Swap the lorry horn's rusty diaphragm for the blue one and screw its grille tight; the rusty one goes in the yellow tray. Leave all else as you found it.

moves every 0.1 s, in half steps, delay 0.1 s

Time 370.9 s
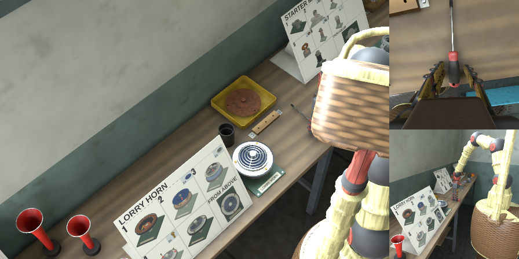C555 R586883512500600500581500558054e587732446

R499500498
hold
R499496498500500500460
R499496498500500500460
R499496498500500500460
hold
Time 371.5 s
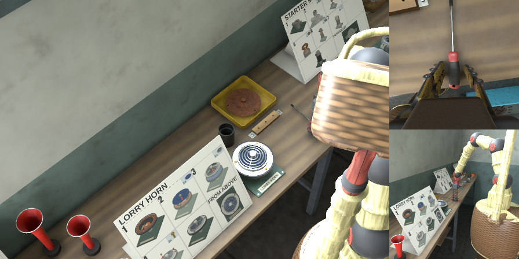C555 R586883512500600500581500558053e587732446

hold
R499498498500500500460
R499498498500500500460
hold
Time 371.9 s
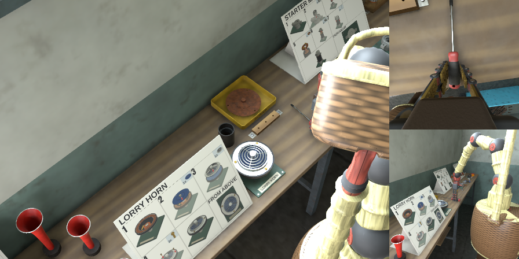C555 R586883512500600500581500558033e587732446

hold
hold
hold
hold
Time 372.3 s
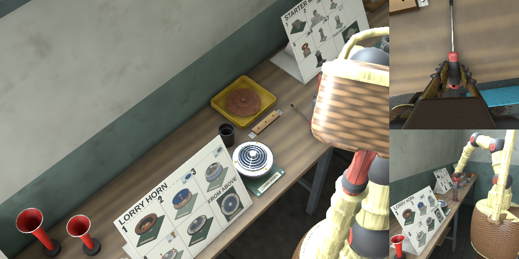C555 R586883512500600500581500558032e587732446

hold
hold
R501490498
R501482498
R499474498
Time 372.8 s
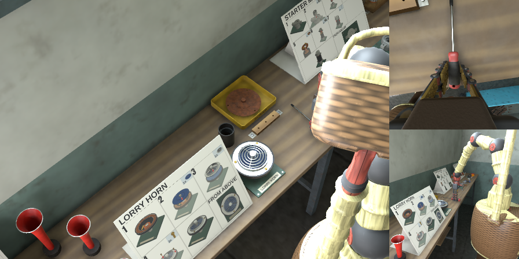C555 R587882512500600500581500558031e587731446

R499472498
R499474498
R499480498
R499486498
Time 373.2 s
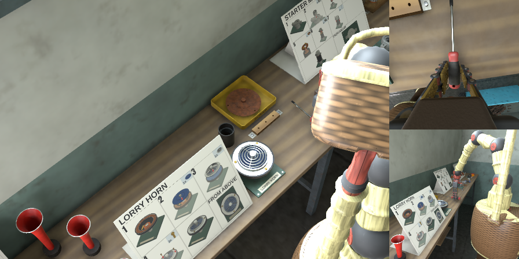C555 R587878512500600500581500558031e587728444

hold
hold
hold
R488490495
R475480490500504500500
